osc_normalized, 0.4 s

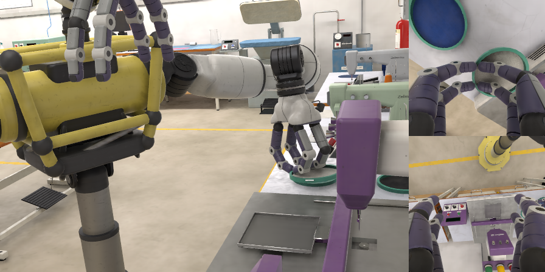R 511 -100 503, 0 0 -100, -45 89 0, 202, tips 29 -117 235, 29 116 235, -29 116 235, -29 -116 235. L 459 473 82, 15 -3 -99, 97 -17 15, 2, tips 29 15 209, 29 -13 209, -29 -17 211, -29 14 210. Camera 1337 -556 599, -76 58 -27, 62 78 -9

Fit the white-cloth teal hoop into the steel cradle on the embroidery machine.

[0.000, 0.000, 0.000, 0.000, 0.000, 0.000, -1.00, 0.000, 0.000, 0.000, 0.000, 0.000, 0.000, 0.000, 0.000, 0.000, 0.000, 0.000, 0.000, -0.048, -0.041, 0.205, 0.000, 0.000, 0.000, 1.00, 0.000, 0.000, 0.000, 0.000, 0.000, 0.000, 0.000, 0.011, -0.007, 0.000, 0.000, 0.000]
